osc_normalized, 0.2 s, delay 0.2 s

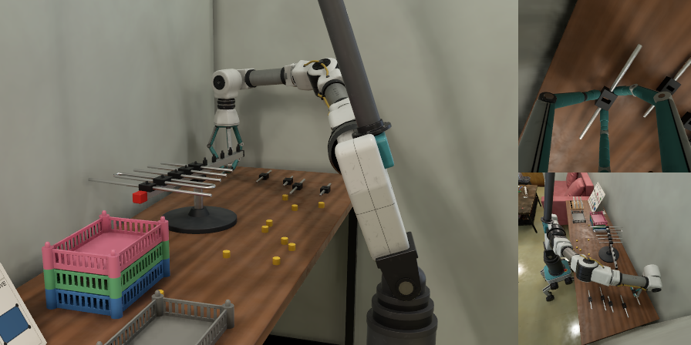R 538 -700 46, 0 0 -100, -99 17 0, 28, tips 0 -14 197, 21 11 199, -20 11 199. Base. Camera 140 1525 597, 13 -96 -24, -99 -13 0

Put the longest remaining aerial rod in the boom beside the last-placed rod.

[0.043, 0.197, 0.181, -0.002, -0.003, 0.223, 0.85, 0.000, -0.008, 0.004, 0.000, 0.000, 0.000, 0.000, 0.000, 0.000, 0.000, 0.000, 0.000]
